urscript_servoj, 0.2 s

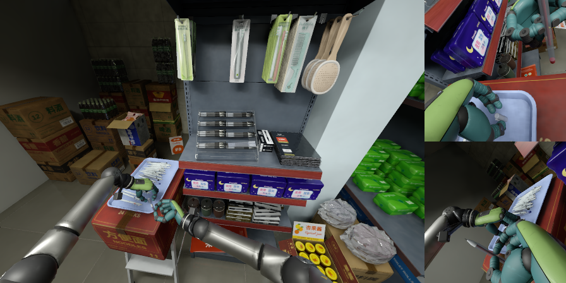R joints 41 2 -79 65 23 15 107, 480 279 898, -27 96 0, 96 27 0, 0, tips 18 36 106, 19 55 108, 7 45 63, -10 43 56, -22 41 51. L joints 34 39 -21 65 76 -75 -65, 590 360 826, -1 0 -100, -50 87 0, 20, tips 15 -30 124, 24 -65 125, 6 -65 125, -10 -40 66, -21 -39 59. Camera 139 6 1473, 84 6 -53, 7 -100 0
servoj([0.7108, 0.0314, -1.3875, 1.1258, 0.4101, 0.2555, 1.8735]) # right
rq_move(255) # right
set_thumb([0.018, 0.036, 0.106]) # right
set_index([0.019, 0.055, 0.108]) # right
set_middle([0.007, 0.045, 0.063]) # right
set_ring([-0.010, 0.043, 0.056]) # right
set_little([-0.022, 0.041, 0.051]) # right
servoj([0.6005, 0.6787, -0.3605, 1.1322, 1.3338, -1.3139, -1.1289]) # left
rq_move(202) # left
set_thumb([0.015, -0.030, 0.124]) # left
set_index([0.024, -0.065, 0.125]) # left
set_middle([0.006, -0.065, 0.125]) # left
set_ring([-0.010, -0.040, 0.066]) # left
set_little([-0.021, -0.039, 0.059]) # left

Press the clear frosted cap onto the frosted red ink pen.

rq_move(254) # right
set_thumb([0.018, 0.041, 0.104]) # right
set_index([0.020, 0.051, 0.105]) # right
set_ring([-0.010, 0.043, 0.055]) # right
rq_move(217) # left
set_thumb([0.015, -0.032, 0.124]) # left
set_index([0.024, -0.061, 0.125]) # left
set_middle([0.006, -0.061, 0.125]) # left
set_little([-0.021, -0.039, 0.060]) # left
